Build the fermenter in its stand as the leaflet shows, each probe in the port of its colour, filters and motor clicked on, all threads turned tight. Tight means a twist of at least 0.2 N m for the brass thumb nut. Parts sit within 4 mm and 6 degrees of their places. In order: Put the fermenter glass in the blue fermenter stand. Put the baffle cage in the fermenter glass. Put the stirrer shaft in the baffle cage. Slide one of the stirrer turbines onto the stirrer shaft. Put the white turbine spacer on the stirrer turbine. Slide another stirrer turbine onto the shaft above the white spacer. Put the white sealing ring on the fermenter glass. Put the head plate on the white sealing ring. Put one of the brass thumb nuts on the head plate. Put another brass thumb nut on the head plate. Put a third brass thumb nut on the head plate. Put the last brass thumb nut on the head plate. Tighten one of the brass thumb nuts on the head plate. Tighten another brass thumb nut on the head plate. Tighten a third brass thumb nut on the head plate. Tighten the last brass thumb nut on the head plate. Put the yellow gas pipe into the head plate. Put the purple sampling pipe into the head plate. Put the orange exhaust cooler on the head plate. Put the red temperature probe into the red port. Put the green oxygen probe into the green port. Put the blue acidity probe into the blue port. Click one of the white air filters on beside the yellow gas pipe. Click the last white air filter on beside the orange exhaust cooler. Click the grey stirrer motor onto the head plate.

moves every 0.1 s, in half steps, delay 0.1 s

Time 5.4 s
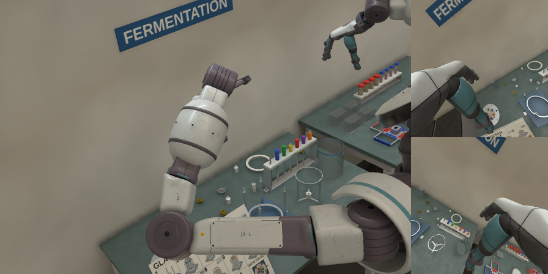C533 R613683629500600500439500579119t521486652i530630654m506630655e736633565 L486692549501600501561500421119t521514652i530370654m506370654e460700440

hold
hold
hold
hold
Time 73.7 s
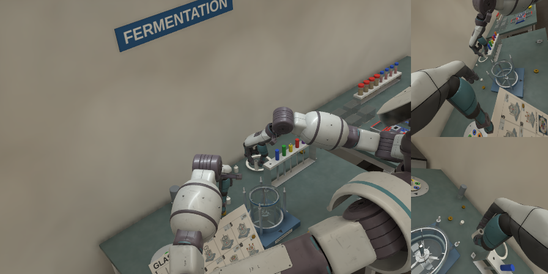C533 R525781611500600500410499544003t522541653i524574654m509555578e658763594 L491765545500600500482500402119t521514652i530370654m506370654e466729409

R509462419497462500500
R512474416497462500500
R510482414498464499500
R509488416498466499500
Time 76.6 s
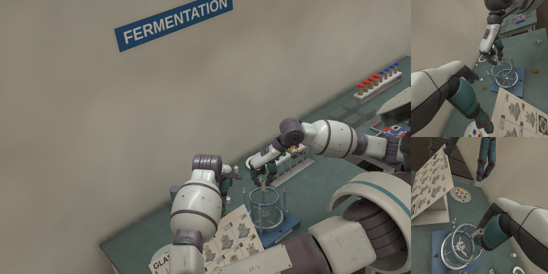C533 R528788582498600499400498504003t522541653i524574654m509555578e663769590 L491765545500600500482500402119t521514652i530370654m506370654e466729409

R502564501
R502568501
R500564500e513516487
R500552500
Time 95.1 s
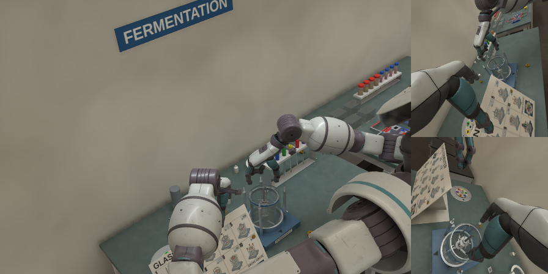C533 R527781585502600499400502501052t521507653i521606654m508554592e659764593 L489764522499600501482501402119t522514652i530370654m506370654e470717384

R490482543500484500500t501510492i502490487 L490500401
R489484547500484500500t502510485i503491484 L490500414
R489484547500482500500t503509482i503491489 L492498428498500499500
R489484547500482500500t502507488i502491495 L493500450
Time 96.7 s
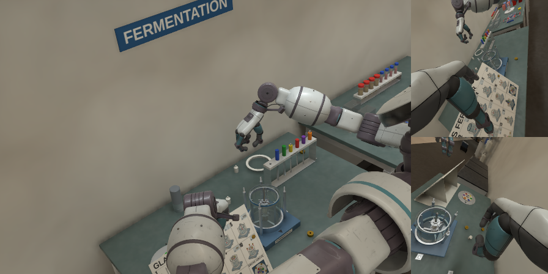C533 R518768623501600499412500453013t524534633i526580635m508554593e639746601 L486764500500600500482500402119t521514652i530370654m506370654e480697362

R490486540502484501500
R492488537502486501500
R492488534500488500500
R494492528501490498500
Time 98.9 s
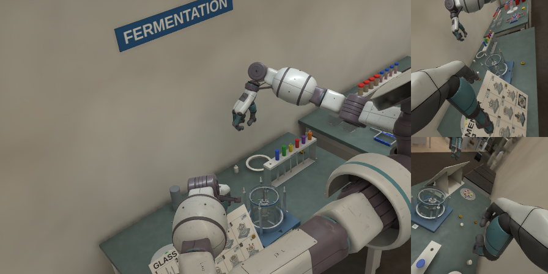C533 R518764660500600500421500439012t524535633i526581635m508554593e629735625 L489764524500600500482500402119t521514652i530370654m506370654e483697385

B533466501
L501500498 B531470500
B526474500
B520480500
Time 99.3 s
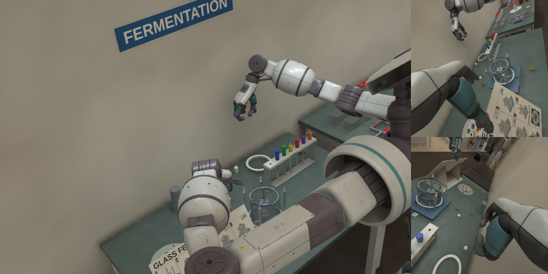C533 R520764678500600499421499439012t524535633i526581635m508554593e631735643 L491764542500600500483500402119t521514652i530370654m506370654e486697403

B513487500
hold
hold
hold
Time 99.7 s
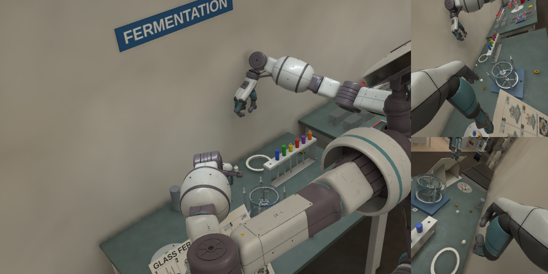C533 R520764683500600499421499439012t524535633i526581635m508554593e632735648 L492764547500600500482500402119t521514652i530370654m506370654e486697408

hold
hold
hold
hold
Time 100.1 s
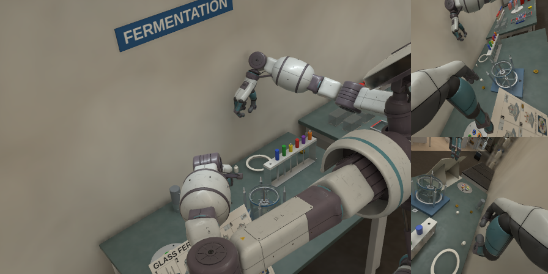C533 R520764682500600499421500439012t524535633i526581635m508554593e632735647 L492764546500600500483500402119t521514652i530370654m506370654e486697408

hold
hold
hold
hold
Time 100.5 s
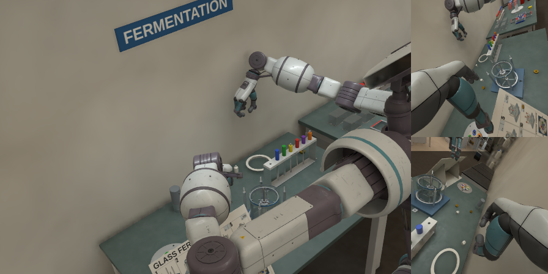C533 R520764682500600500421500439012t524535633i526581635m508554593e632735648 L491764546500600500483500402119t521514652i530370654m506370654e486697408

R500520497
R499540494
R499570492
R498586493
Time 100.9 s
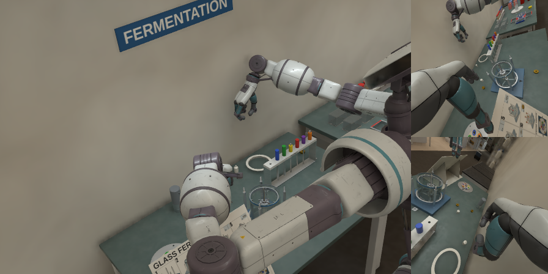C533 R520771681500600500421500439012t524535633i526581635m508554593e632739646 L492764546500600500483500402119t521514652i530370654m506370654e486697408

R498602496
R500608500
R500608500503500500500
R500608500e499534482
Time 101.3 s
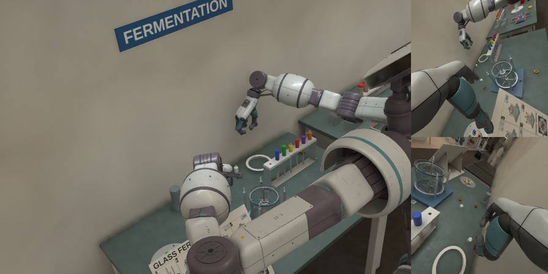C533 R520793681500600500421500439012t524535633i526581635m508554593e632748642 L491764546500600500483500402119t521514652i530370654m506370654e486697408

R500606497e495530481
R502608501e490530480
R500608500
R500604500
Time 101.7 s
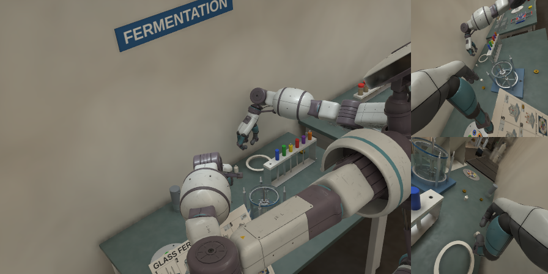C533 R520815680500600500421500439012t524535633i526581635m508554593e629754638 L492764546500600500483500402119t522514652i530370654m506370654e486697408

R500586500
R500572500
R500552500
R500534500
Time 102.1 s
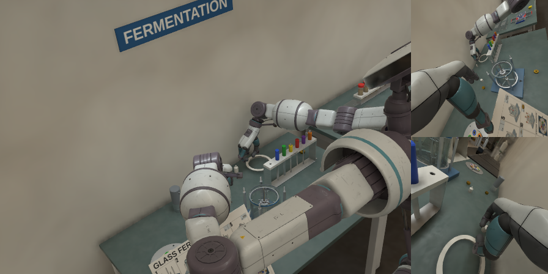C533 R520831681500600500421500439012t524535633i526581635m508554593e625757634 L491764546500600500483500402119t521514652i530370654m506370654e486697408

R500516500
R500506500
R500500500
hold
R500504500
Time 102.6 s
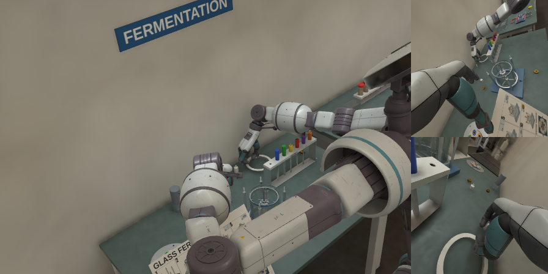C533 R520833680500600500421500439012t524535633i526581635m508554593e624758633 L492764546500600500483500402119t521514652i530370654m506370654e486697408

R500516500
R497534500497500500500
R497546500
R496548499
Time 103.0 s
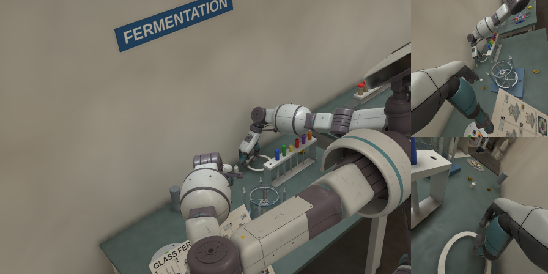C533 R520839680500600499421499439012t524535633i526581635m508554593e619757631 L492764546500600500483500402119t521514652i530370654m506370654e486697408

R498540499
R498528499
R502514501
R500504500
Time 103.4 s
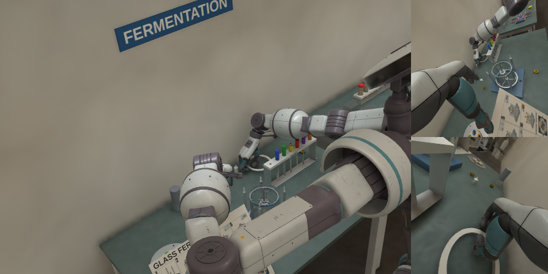C533 R519845680500600499421499439012t524535633i526581635m508554593e615756629 L491764546500600500483500402119t521514652i530370654m506370654e486697408

hold
hold
hold
R500506500
R499510502
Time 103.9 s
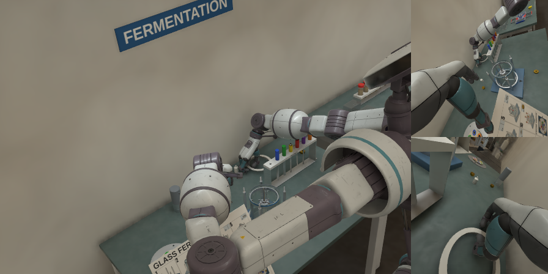C533 R519845680500600499421500439012t524535633i526581635m508554593e615756629 L491764546500600500483500402119t521514652i530370654m506370654e486697408

R499512502
R499510502503500500500
R500516500
R503500500500500500500
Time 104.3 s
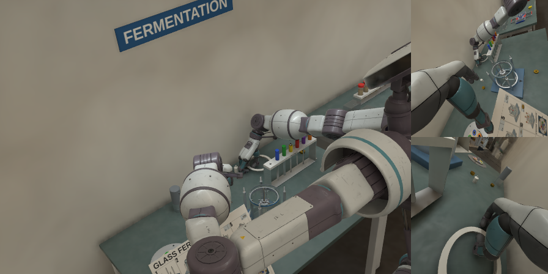C533 R519846681500600500421500439011t524536633i526580634m508554593e612755628 L491764546500600500483500402119t521514652i530370654m506370654e486697408

R503498500t500500501
Ri499502502
hold
hold
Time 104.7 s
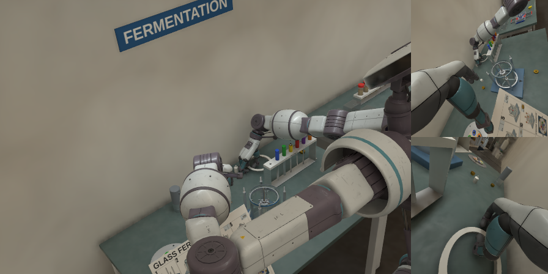C533 R519846681500600500421499439011t524536633i526581635m508554593e614756629 L492764546500600500483500402119t521514652i530370654m506370654e486697408

hold
R500504500501500498500t500503500i500497500
R502508501t500505500i501495500
R502508501i501495500
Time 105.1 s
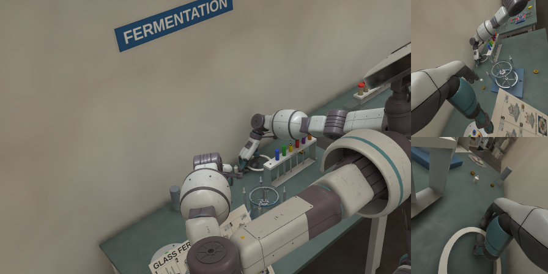C533 R519846680500600500421500439009t524537633i526580635m508554593e613756628 L492764546500600500483500402119t521514652i530370654m506370654e486697408

Ri500495501
Rt500502500i500496501
Rt500502500i500496501
Rt500503500i500496501
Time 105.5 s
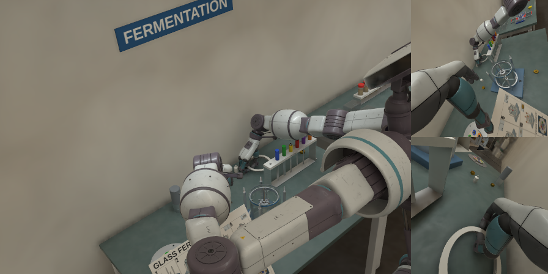C533 R519846680500600500421500439002t524541633i527573635m508554593e613756628 L492764546500600500483500402119t521514652i530370654m506370654e486697408

Rt500504500i500496501
Rt500503498i500497499m500500499
Rt502513493i503488493m500500497
Rt503523487i504480487m500499496
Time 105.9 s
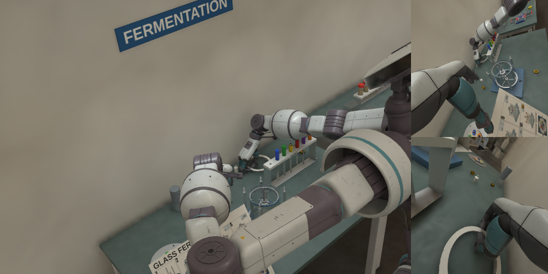C533 R519846680500600500421500439000t524543633i528570634m508554592e613756628 L492764546500600500483500402119t521514652i530370654m506370654e486697408

Rt504525485i505478485m500500496
Rt504525485i503477486m500500496
Rm500500496
R502500501m500500496
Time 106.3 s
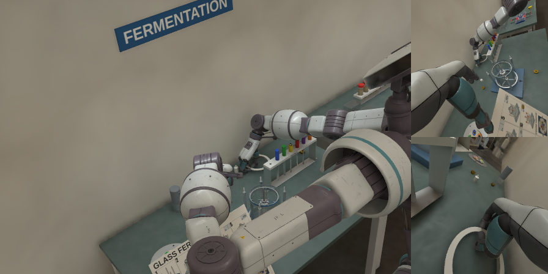C533 R519846681500600500421500439000t523544632i528569634m508554587e613756628 L492764546500600500483500402119t521514652i530370654m506370654e486697408

R500484500t506525485i504478486m500500496
R501460498
R501426498m500500496
R501404496502500501500
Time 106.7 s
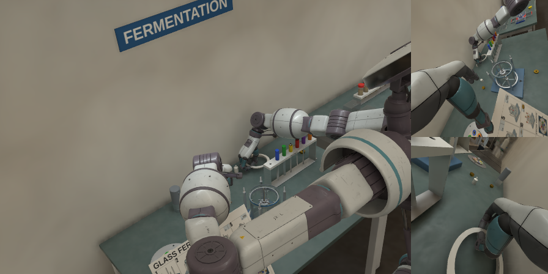C533 R519839680500600500421501439000t523545633i528568634m508554582e620758631 L491764546500600500483500402119t521514652i530370654m506370654e486697408

R499392489
R499392479m500501498e548492527
R497394468e545490524
R498398456497502500500e543494520
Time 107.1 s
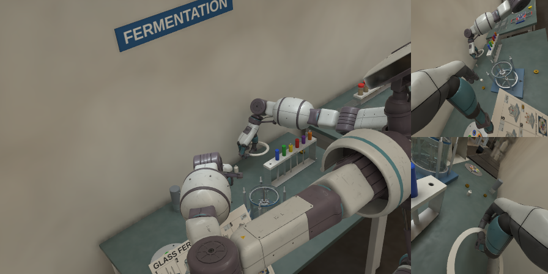C533 R519817677500600502421501439000t523545633i528568634m508555579e631757637 L491764546500600500483500402119t521514652i530370654m506370654e486697408

R497406442497506500500e542504514
R497412432497510500500e540508510
R495420421496510502500e536512505
R494428412496510502500
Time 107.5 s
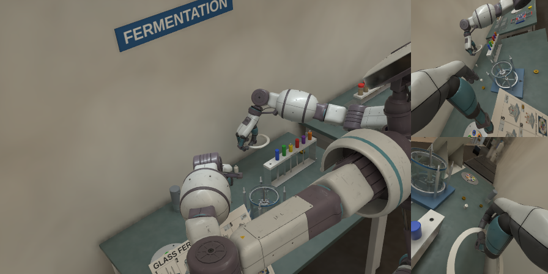C533 R518798663499600501417500444000t523545633i528568634m508555579e640759639 L492764546500600500483500402119t521514652i530370654m506370654e486697408

R493438407496510502500
R494446402496510502500
R495450401498510503500
R495458398498510503500
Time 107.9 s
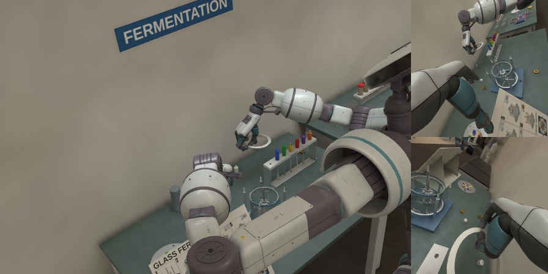C533 R517786643498600500413498450000t523545633i528568634m508555579e645762638 L491764546500600500483500402119t521514652i530370654m506370654e486697408

R493464394499510502500
R493470391497510500500
R492480388496510502500
R495490388498510503500
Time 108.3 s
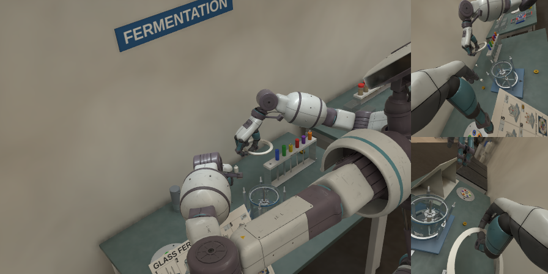C533 R516780621496600499410496457000t523545633i528568634m508555579e645767635 L491764546500600500483500402119t521514652i530370654m506370654e486697408

R495496388499510502500t507526484m500501500
R495502388499510502500
R494508387498510503500
R492514388498510503500
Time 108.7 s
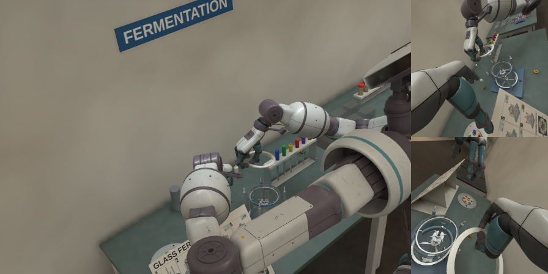C533 R515780598494600499407494464000t523545633i528569634m508556579e643773629 L492764546500600500483500402119t521514652i530370654m506370654e486697408

R493522391499510502500
R494532402499508502500
R498550428
R500560457
